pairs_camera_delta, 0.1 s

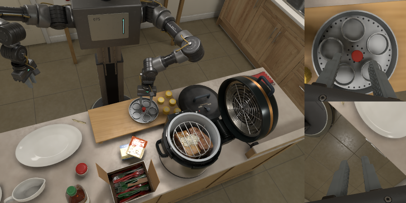R -598 -90 1076, -10 56 82, -23 79 -57, 22. L -42 12 1338, -10 78 62, -99 -3 -12, 47. Base. Camera 1245, 10 -56 -82

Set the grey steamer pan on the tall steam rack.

R: position x=+0 y=+0 z=+0 rotation rx=+0.0 ry=+0.1 rz=+0.0 | L: position x=-6 y=-1 z=+7 rotation rx=-0.3 ry=+3.2 rz=+2.7 | base forward=+0 left=+0 turn_left=+0.0
